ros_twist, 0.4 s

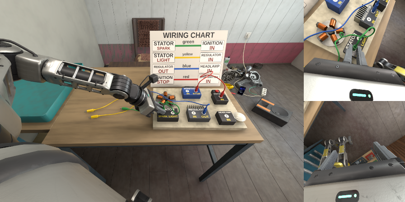R 280 -350 324, 0 0 -100, 0 -100 0, 110. L 424 164 76, 48 -48 -73, -71 -70 0, 13. Base. Head 29 46. Camera 111 39 473, 61 33 -72, 48 -88 0

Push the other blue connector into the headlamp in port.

right_twist: {linear: {x: 0.000, y: 0.000, z: 0.000}, angular: {x: 0.00, y: 0.00, z: 0.00}}
right_gripper: {position: 0.110}
left_twist: {linear: {x: -0.001, y: 0.002, z: 0.003}, angular: {x: 0.00, y: 0.00, z: 0.00}}
left_gripper: {position: 0.026}
cmd_vel: {linear: {x: 0.000, y: 0.000}, angular: {z: 0.000}}
head: {pan: 0.00, tilt: 0.00}
